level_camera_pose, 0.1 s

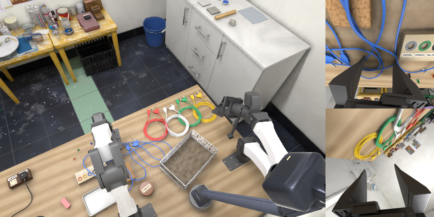R 308 928 615, -54 52 66, -83 -48 -29, 75. L -233 1026 426, -5 99 15, -96 -1 -29, 75. Camera 1039, 2 83 56, 100 -2 0
R577732404446552566417452471075 L442756356495599515404499471075

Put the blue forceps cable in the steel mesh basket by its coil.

L442755356486598512405490470075
